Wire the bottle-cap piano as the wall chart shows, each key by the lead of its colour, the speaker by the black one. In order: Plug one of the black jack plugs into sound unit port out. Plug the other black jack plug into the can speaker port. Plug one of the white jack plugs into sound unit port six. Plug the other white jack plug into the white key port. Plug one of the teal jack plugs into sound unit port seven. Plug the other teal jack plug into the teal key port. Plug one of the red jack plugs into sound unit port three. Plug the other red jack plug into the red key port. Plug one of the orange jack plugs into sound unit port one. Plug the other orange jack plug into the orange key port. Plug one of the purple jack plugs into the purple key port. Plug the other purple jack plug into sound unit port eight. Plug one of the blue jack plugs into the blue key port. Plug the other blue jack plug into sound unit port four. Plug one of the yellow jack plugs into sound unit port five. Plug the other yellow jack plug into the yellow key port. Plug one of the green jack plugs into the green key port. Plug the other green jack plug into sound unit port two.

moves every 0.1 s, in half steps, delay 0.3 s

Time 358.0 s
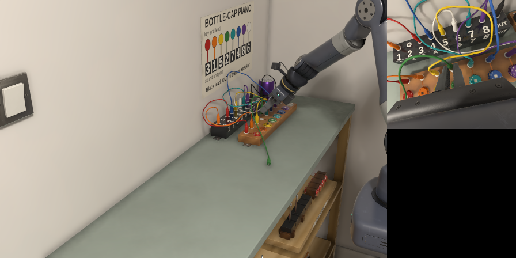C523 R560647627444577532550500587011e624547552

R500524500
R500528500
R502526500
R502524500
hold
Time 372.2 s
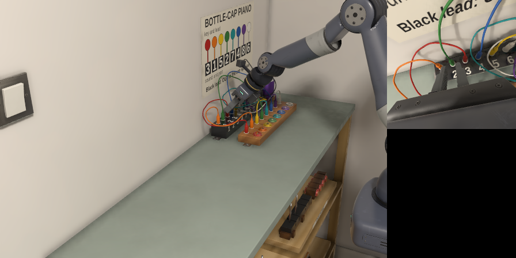C523 R528638613444576532550501587021e612548546

R558444467
R571458459
R579466453500500500504
R583474451
R583480451498500498519
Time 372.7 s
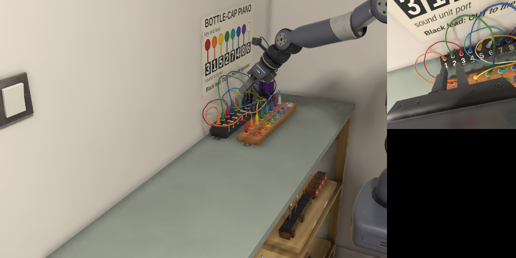C523 R541619606444576532550501587021e626540533

R586486450
R586492448500500500527
R586498450500500500500
R586500450
R563500462
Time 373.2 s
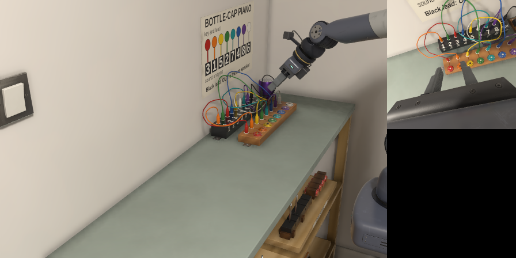C523 R564613593444576532550500587046e644537514

R528500483
hold
hold
hold
hold
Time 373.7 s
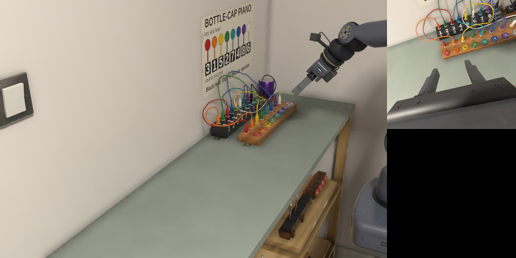C523 R580613583444576532550500587060e654540497

hold
R500502502
R499502504
R500500502
hold
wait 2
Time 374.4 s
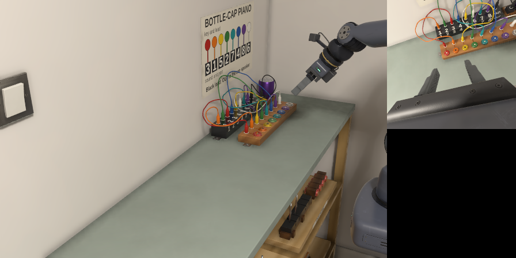C523 R580613584444576532550500587060e654539498

hold
hold
hold
hold
hold
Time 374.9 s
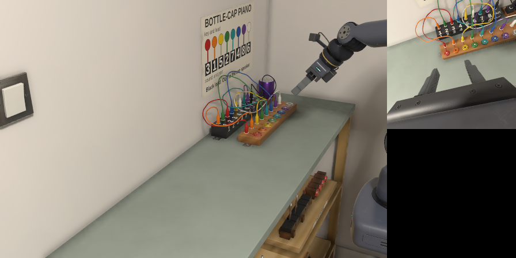C523 R580613584444576532550500587060e654539497

hold
hold
hold
hold
hold
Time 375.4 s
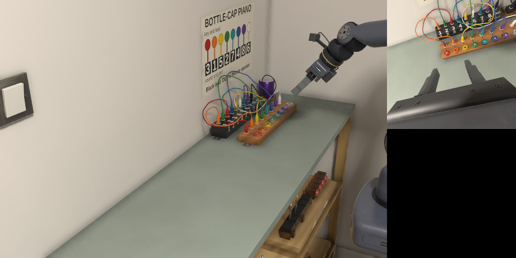C523 R580613584444576532550500587060e654539497

done
